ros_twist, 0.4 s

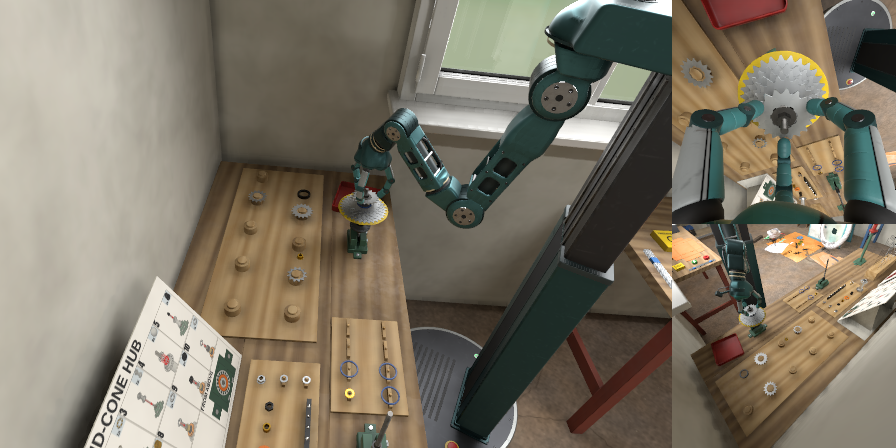R 424 6 199, -2 6 -100, -87 49 5, 59, tips 0 -36 152, 34 19 153, -34 19 153. Base. Camera 148 937 914, 27 -70 -66, -89 -44 11

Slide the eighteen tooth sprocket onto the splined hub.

twist: {linear: {x: 0.000, y: -0.001, z: -0.015}, angular: {x: -0.12, y: 0.02, z: 0.01}}
gripper: {position: 0.044}
thumb: {thumb_x: 0.000, thumb_y: 0.000, thumb_z: 0.000}
index: {index_x: 0.000, index_y: 0.000, index_z: 0.000}
middle: {middle_x: 0.000, middle_y: 0.000, middle_z: 0.000}
cmd_vel: {linear: {x: 0.000, y: 0.000}, angular: {z: 0.000}}
